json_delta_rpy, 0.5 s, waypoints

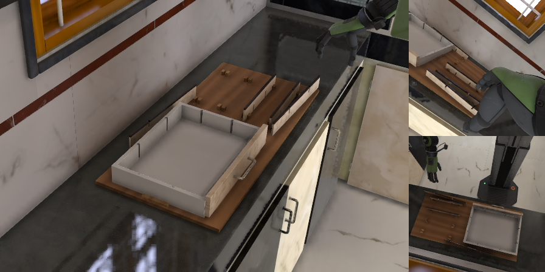R 309 -469 209, 3 1 -100, 100 2 3, 78, tips 15 0 124, 21 92 126, 4 95 125, -12 95 122. Base. Camera 34 1161 1017, 32 -76 -57, -91 -42 5

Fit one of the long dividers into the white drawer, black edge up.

{"arm": {"position": {"x": 69.5, "y": 21.2, "z": 50.0}, "rotation": {"roll": 1.7, "pitch": -7.3, "yaw": 4.9}, "grip": 0.37, "thumb": {"thumb_x": -0.1, "thumb_y": 21.3, "thumb_z": 0.0}, "index": {"index_x": 0.0, "index_y": -22.8, "index_z": 0.1}, "middle": {"middle_x": 0.0, "middle_y": -23.4, "middle_z": 0.1}, "ring": {"ring_x": 0.0, "ring_y": -23.5, "ring_z": 0.0}}}
